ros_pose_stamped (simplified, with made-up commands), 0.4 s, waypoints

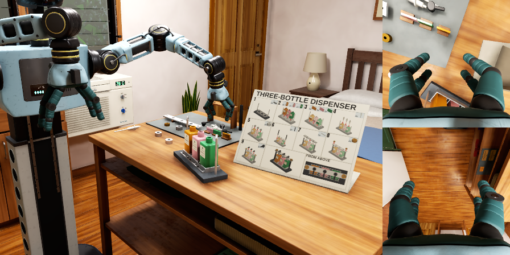R 555 -125 308, 0 0 -100, 0 100 0, 112, tips 19 -66 131, 19 66 131, -19 66 131, -19 -66 131. L 372 600 140, -3 23 -97, 95 30 4, 60, tips 19 38 131, 19 -38 131, -19 -38 131, -19 38 131. Base. Camera 1345 -464 548, -70 64 -31, 68 74 1
right_pose: {position: {x: 0.5553, y: -0.1255, z: 0.3078}, orientation: {x: -0.001, y: -1.000, z: 0.000, w: 0.000}}
right_gripper: {position: 0.1117}
right_thumb: {thumb_x: 0.0186, thumb_y: -0.0659, thumb_z: 0.1312}
right_index: {index_x: 0.0186, index_y: 0.0657, index_z: 0.1312}
right_middle: {middle_x: -0.0186, middle_y: 0.0657, middle_z: 0.1312}
right_ring: {ring_x: -0.0186, ring_y: -0.0657, ring_z: 0.1312}
left_pose: {position: {x: 0.3717, y: 0.5996, z: 0.1405}, orientation: {x: -0.584, y: -0.803, z: -0.084, w: 0.082}}
left_gripper: {position: 0.0605}
left_thumb: {thumb_x: 0.0186, thumb_y: 0.0383, thumb_z: 0.1311}
left_index: {index_x: 0.0186, index_y: -0.0383, index_z: 0.1314}
left_middle: {middle_x: -0.0186, middle_y: -0.0379, middle_z: 0.1307}
left_ring: {ring_x: -0.0186, ring_y: 0.0381, ring_z: 0.1306}
base: {forward: 0.0000, left: 0.0000, turn_left: 0.000}

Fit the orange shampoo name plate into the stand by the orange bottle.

right_pose: {position: {x: 0.5555, y: -0.1252, z: 0.3078}, orientation: {x: -0.001, y: -1.000, z: 0.000, w: 0.000}}
left_pose: {position: {x: 0.3438, y: 0.6523, z: 0.0728}, orientation: {x: -0.698, y: -0.700, z: -0.107, w: 0.108}}
left_gripper: {position: 0.0602}
left_middle: {middle_x: -0.0186, middle_y: -0.0386, middle_z: 0.1307}
left_ring: {ring_x: -0.0186, ring_y: 0.0380, ring_z: 0.1307}
